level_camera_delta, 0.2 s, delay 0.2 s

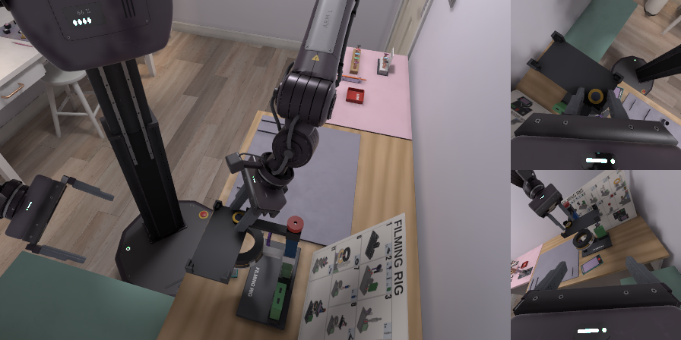R -290 542 324, 86 50 -7, -30 39 -87, 110. L -18 563 368, -46 88 -12, -23 1 97, 42. Base. Camera 833, 2 75 66, 100 -3 0

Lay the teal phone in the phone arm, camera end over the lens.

R500500500500500500500 L516466505502498501500 B500500500
